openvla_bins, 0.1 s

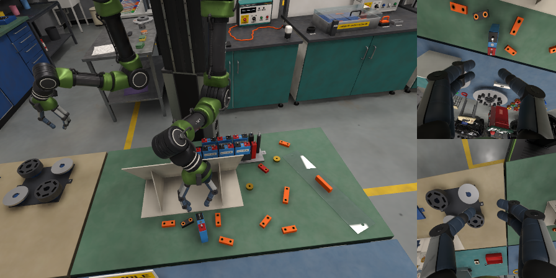R -646 -61 1001, 7 73 68, 100 -7 -4, 38, tips 0 -28 146, 12 26 147, -12 26 146. L -35 205 737, 0 90 44, 98 -9 18, 41, tips 0 30 145, 12 -28 147, -12 -28 147. Base. Camera 859, -7 -72 -69

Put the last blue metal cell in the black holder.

128 128 128 128 128 128 75 128 128 128 128 128 128 128 128 128 129 137 136 140 130 125 83 128 128 128 128 128 128 128 128 128 128 128 128
